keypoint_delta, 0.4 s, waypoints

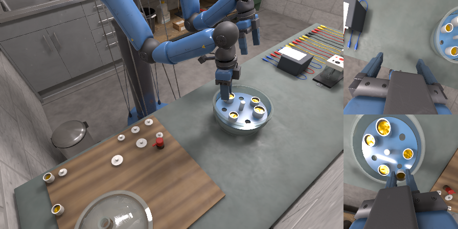R 179 510 547, 15 99 -7, -42 0 -91, 27. L 330 480 815, 28 92 -27, -71 0 -71, 94. Base. Camera 663, -4 75 66, 100 5 0

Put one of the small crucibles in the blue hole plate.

R505511503499500495505500506 L499500500 B500499500
